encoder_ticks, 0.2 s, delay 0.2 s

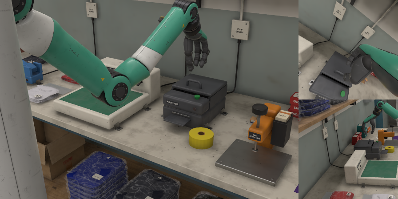R joints 60 37 90 9 -90 -11, 487 -590 235, 0 1 -100, 70 -71 0, 36, tips 22 30 153, 30 86 155, 6 86 154. Camera -818 -186 729, 89 -15 -43, -18 -98 -2
2726,2464,3067,2146,1023,1921,36,22,30,153,30,86,155,6,86,154

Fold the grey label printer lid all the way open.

2723,2454,3062,2143,1039,1920,32,22,33,153,30,82,155,6,83,154
